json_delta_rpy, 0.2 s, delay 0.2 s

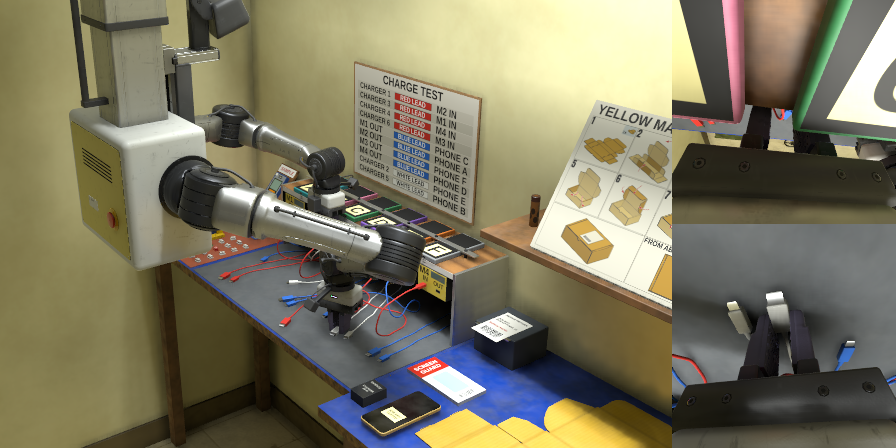R 372 -208 836, 0 0 -100, -43 90 0, 15. L 496 20 972, 0 -1 -100, 0 -100 1, 23. Camera -680 -1661 1854, 54 75 -39, 81 -58 0

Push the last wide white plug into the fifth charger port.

{"right": {"position": {"x": -0.1, "y": 0.4, "z": 16.4}, "rotation": {"roll": 0.0, "pitch": 0.0, "yaw": -2.0}, "grip": 0.00}, "left": {"position": {"x": -37.9, "y": 15.5, "z": 2.4}, "rotation": {"roll": -0.1, "pitch": -0.2, "yaw": -17.7}}}
